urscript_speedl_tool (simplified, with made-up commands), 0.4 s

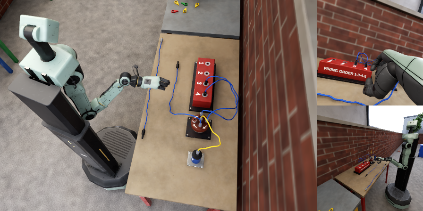R -31 1320 876, 64 74 20, 75 -55 -37, 15, tips 22 33 129, 23 80 131, 8 52 90, -14 48 80. Base. Camera 2345, -5 88 48, 100 6 0

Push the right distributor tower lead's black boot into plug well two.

speedl(in_tool([0.194, -0.110, 0.071, 0.45, -0.31, -0.22]), a=5)
rq_move(222)
set_thumb([0.000, 0.000, 0.000])
set_index([0.000, 0.000, 0.000])
set_middle([0.000, 0.000, 0.000])
set_ring([0.000, 0.000, 0.000])
set_base([0.000, 0.000, 0.000])
